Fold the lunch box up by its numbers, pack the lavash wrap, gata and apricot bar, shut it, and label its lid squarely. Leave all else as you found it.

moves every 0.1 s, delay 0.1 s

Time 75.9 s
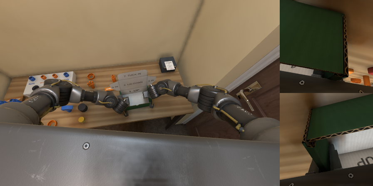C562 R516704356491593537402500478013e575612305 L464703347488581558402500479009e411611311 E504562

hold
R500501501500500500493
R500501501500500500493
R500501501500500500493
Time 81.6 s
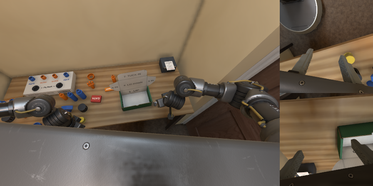C562 R535674329492592538405504469109e603602304 L416677285507600500409506540060e354584275 E504562

hold
R500500498 L500500499
hold
hold
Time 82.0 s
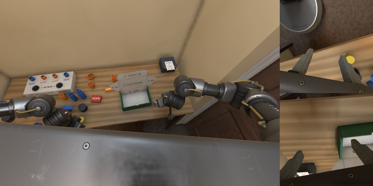C562 R535674329492592538405504469109e603602304 L416677285507600500409506540060e354584275 E504562

hold
B500500501
B500500506
B500500513
B500500521
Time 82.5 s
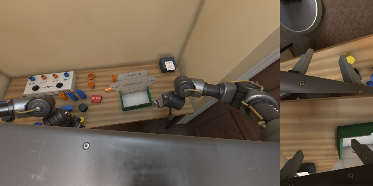C562 R535674329492592538405504469109e602602304 L416677285507600500409506540060e353584274 E504562

B500500528
L499501499 B500500535
B500500541
B500500547
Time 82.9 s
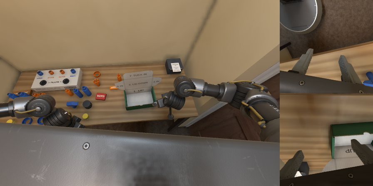C562 R535674329492592538405504469109e602602305 L416678285507600500409506540060e353584272 E504562

B500500553
R499500500 B500500559
B500500564
B500500569
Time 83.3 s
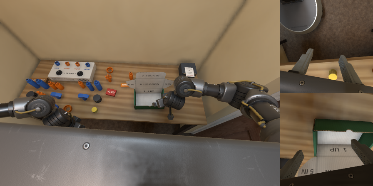C562 R535674329492592538405504469109e603602304 L416678285507600500409506540060e354584274 E504562

L500500499 B500500574
L500499499500499500500 B500500578
B500500582
B500500583
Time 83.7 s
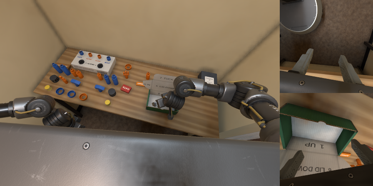C562 R535674329492592538405504469109e600602307 L416678285507600500408506540060e352584270 E504562

B500500585
B500500587
B500500589
L500500499 B500500591
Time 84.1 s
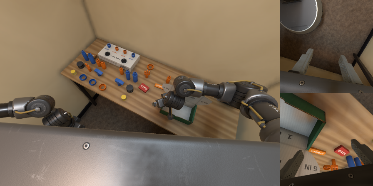C562 R535674329492592538405504469109e600602307 L416677285507600500408506539060e352584269 E504562

B500500591
B500500591
B500500588
B500500587
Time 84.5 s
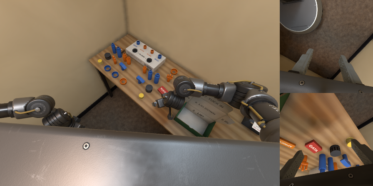C562 R535674329492592538405505469109e603602304 L416678284507600500408506539060e354584274 E504562

B500500584
B500500583
L500500500 B500500578
B500500575
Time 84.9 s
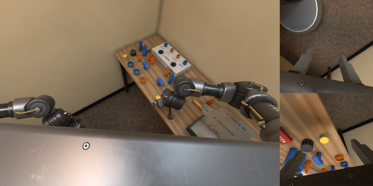C562 R535674329492592538405505469109e600602307 L416678284507600500408506539060e352584270 E504562

B500500570
B500500565
L501500500 B500500560
B500500554
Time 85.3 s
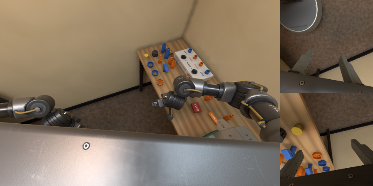C562 R535674329492592538405505469109e601602306 L416678285507600500408506539060e353584271 E504562

B500500549
B500500543
B500500536
R501500499 B500500529
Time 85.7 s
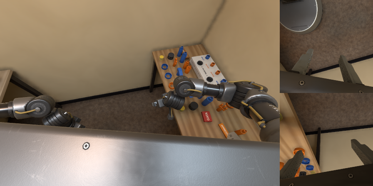C562 R535674329492592538405505469109e602602305 L416678285507600500408506539060e353584273 E504562

L501499501 B500500522
L501499501500501500500 B500500515
R501500500 L501500501 B500500508
B502500502
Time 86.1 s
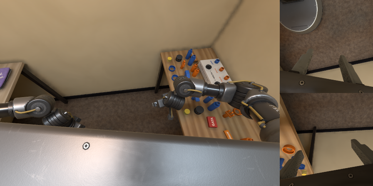C562 R535674329492592538405505469109e603602304 L416677285507600500409506540060e354584274 E504562

R501500500 B509500498
B518500496
B528500494
B537500493
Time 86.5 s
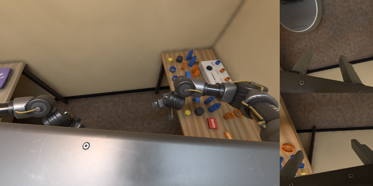C562 R535673329492592539405505469109e603602307 L416678286507600500409506540060e354585278 E504562

B546500491
B553500490
B560499488
B565499487
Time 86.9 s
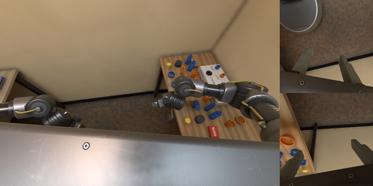C562 R535674329492592538405505469109e603602304 L416678285507600500409506540060e354584275 E504562

B568499487
B571499489
B574499487
B574499487
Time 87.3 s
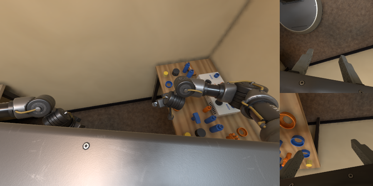C562 R535674329492592538405505469109e603602304 L416678285507600500409506540060e354584275 E504562

B574499487
B571499487
B567499488
B563499489
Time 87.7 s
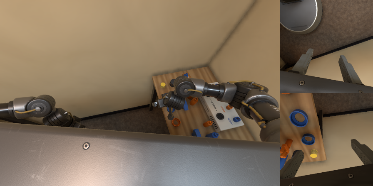C562 R535674328492592538405504469109e604602306 L416678285507600499409507540060e354584278 E504562

B557500490
B550500492
B543500492
B534500492
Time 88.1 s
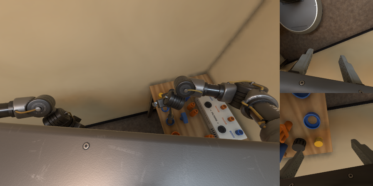C562 R535674328492592538405504469109e603602303 L416678285507600499409507540060e354584274 E504562

B525500495
B515500497
hold
L500499498
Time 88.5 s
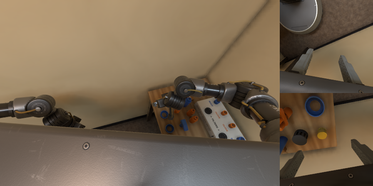C562 R535674328492592538405504469109e603602303 L416678284507600499409507540060e354584274 E504562

hold
hold
hold
R504501503499500500500
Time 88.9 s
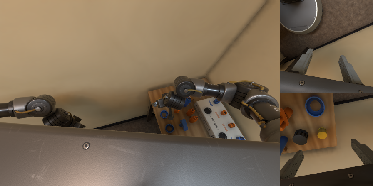C562 R535674329492592538405505469109e603602304 L416678285507600500409506540060e354584275 E504562

R522501508496500500500
R543501515493499500500
R557502520491499500500
R559503521490499500500
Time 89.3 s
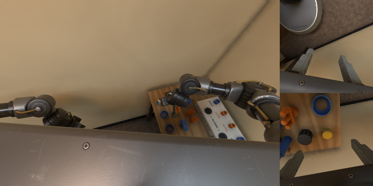C562 R543674331492594534405503469109e611599302 L416678285507600500409507540060e355584275 E504562

R557503521489499500500
R557502522489499500500e525477494
R556502521490499500500e519478497
R558502521490500500500
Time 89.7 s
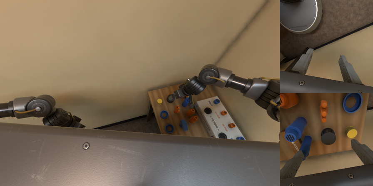C562 R565675340492598520406499467109e623591298 L416678285507600500409506540060e354584275 E504562

R557502520490500500500
R558502520490499500500
R556503520490499500500
R553503520491499499500
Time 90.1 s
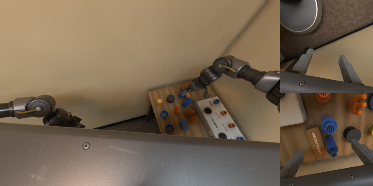C562 R591677349491600504406493466109e626583300 L416678285507600500409506540060e354585275 E504562

R534501513494500499500
hold
R502500500
hold
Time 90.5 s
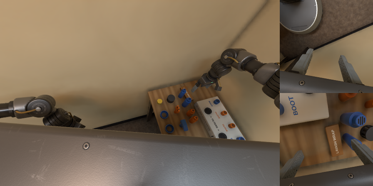C562 R603677354491600497406490467109e623582303 L416678285507600500409506540060e354585274 E504562

hold
R498516499
R497532499
R496541498
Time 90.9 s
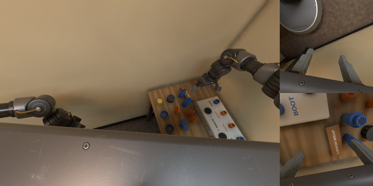C562 R602681354492600497406491467109e620585304 L416678285507600500409506540060e354585275 E504562

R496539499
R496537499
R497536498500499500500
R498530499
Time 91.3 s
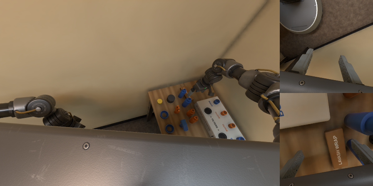C562 R601695353492600497406491467109e613592305 L416678285507600500409506540060e354585275 E504562

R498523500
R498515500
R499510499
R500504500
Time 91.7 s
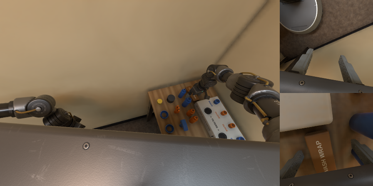C562 R600705353492600496406491466109e603598307 L416678285507600500409506540060e354585274 E504562

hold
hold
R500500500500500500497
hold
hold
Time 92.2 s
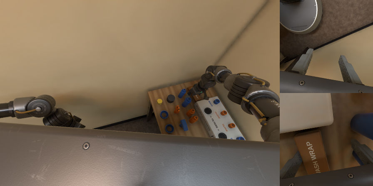C562 R600706353492600497406491466110e602598307 L416678285507600500409506540060e354585275 E504562

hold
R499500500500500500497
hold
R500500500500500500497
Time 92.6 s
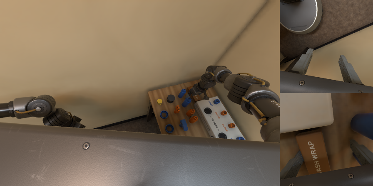C562 R600706353492600497406491466104e602598307 L416678285507600500409506540060e354585275 E504562

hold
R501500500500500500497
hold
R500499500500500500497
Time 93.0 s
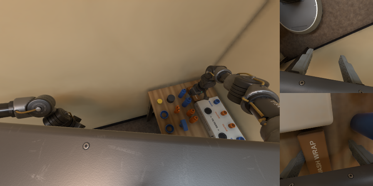C562 R600706353492600497406491466098e602598307 L416678285507600500409506540060e354585275 E504562

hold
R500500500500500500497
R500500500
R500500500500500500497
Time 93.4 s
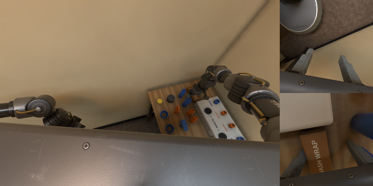C562 R600706353492600497406491466092e602598307 L416678285507600500409506540060e354585275 E504562

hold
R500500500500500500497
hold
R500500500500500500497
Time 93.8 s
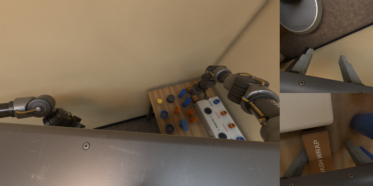C562 R600706353492600497406491466086e602598307 L416678285507600500409506540060e354585275 E504562

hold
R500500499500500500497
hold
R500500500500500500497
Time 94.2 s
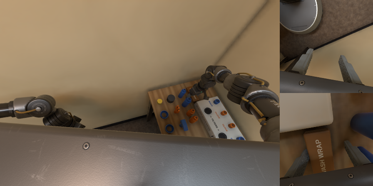C562 R600706353492600497406491466080e602598307 L416678285507600500409506540060e354585275 E504562

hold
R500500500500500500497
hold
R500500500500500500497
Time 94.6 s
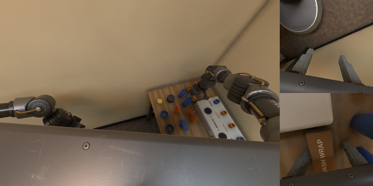C562 R600706353492600497406491466074e602598307 L416678285507600500409506540060e354585275 E504562

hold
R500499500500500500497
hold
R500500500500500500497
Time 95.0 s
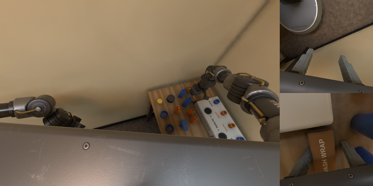C562 R600706353492600497406491466068e602598307 L416678285507600500409506540060e354585275 E504562

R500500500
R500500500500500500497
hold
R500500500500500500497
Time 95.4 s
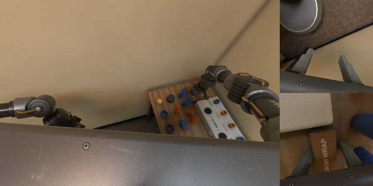C562 R600706353492600497406491466062e602598307 L416678285507600500409506540060e354585275 E504562

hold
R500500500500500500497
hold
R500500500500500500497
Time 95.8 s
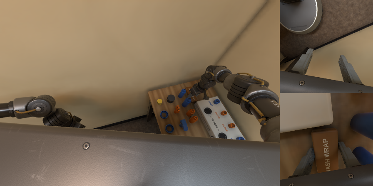C562 R600706353492600497406491466056e601598307 L416678285507600500409506540060e354585275 E504562

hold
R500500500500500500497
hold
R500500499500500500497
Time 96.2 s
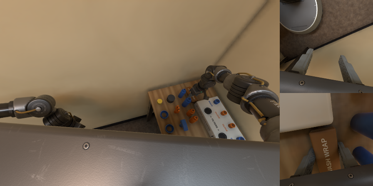C562 R600706353492600497406491466051e601598308 L416678285507600500409506540060e354585275 E504562

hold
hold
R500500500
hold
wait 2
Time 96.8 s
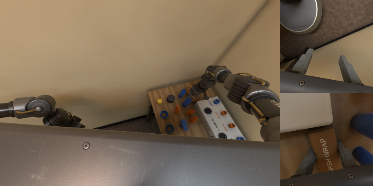C562 R600706353492600497406491466050e602598307 L416678285507600500409506540060e354585275 E504562

hold
hold
R501500500
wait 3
R500484502
R500467503
R501450504e543469494
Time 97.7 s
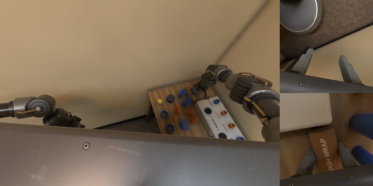C562 R600700353492600497406492466050e608595306 L416678285507600500409507540060e354585274 E504562

R500444501
R499439500500499500500
R497441496500497500500
R493453481501488500500
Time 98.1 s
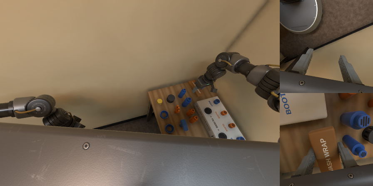C562 R600680354493600497406492465050e619585305 L416678285507600500409506540060e354584275 E504562

R489465464501479499500
R486480450501471498500e530482478
R485489445502468498500e525485480
R483494441501467498500e521490480
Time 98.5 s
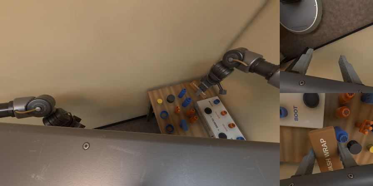C562 R595667337496600498424496435050e633575296 L416678285507600500409506540060e354584275 E504562

R482495441501467498500e517495482
R482495442501466498500e514492487
R485496446502469499500e509492491
R490497464501479499500e505496495
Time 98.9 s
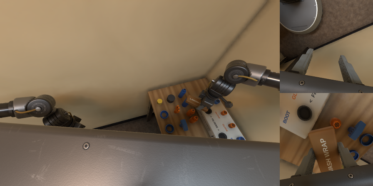C562 R589665315500600500459500409050e639573290 L416678285507600500409506540060e354584275 E504562

R495499483
R499500498
hold
hold
